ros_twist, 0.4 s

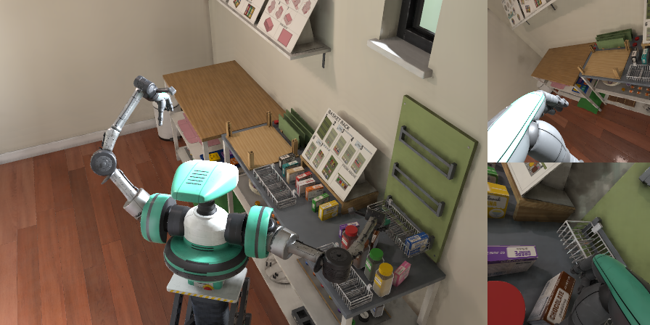R 354 -645 91, 0 0 -100, 95 -30 0, 67, tips 15 -10 123, 15 100 125, 6 43 74, -10 40 66, -22 39 60. L 393 267 577, 0 0 -100, -100 0 0, 96, tips 15 12 123, 21 -106 124, 4 -106 125, -13 -107 122, -28 -104 102. Base. Camera -1122 -465 1543, 77 21 -60, 23 -97 -4

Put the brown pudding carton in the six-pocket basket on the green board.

right_twist: {linear: {x: 0.000, y: 0.000, z: -0.025}, angular: {x: 0.00, y: 0.00, z: 0.00}}
right_gripper: {position: 0.066}
right_thumb: {thumb_x: 0.000, thumb_y: 0.008, thumb_z: 0.001}
right_index: {index_x: 0.000, index_y: 0.000, index_z: 0.000}
right_middle: {middle_x: 0.000, middle_y: 0.000, middle_z: 0.000}
right_ring: {ring_x: 0.000, ring_y: 0.000, ring_z: 0.000}
right_little: {little_x: 0.000, little_y: 0.000, little_z: 0.000}
left_twist: {linear: {x: 0.000, y: 0.000, z: 0.000}, angular: {x: 0.00, y: 0.00, z: 0.00}}
left_gripper: {position: 0.096}
left_thumb: {thumb_x: 0.000, thumb_y: 0.000, thumb_z: 0.000}
left_index: {index_x: 0.000, index_y: 0.000, index_z: 0.000}
left_middle: {middle_x: 0.000, middle_y: 0.000, middle_z: 0.000}
left_ring: {ring_x: 0.000, ring_y: 0.000, ring_z: 0.000}
left_little: {little_x: 0.000, little_y: 0.000, little_z: 0.000}
cmd_vel: {linear: {x: 0.000, y: 0.000}, angular: {z: 0.000}}
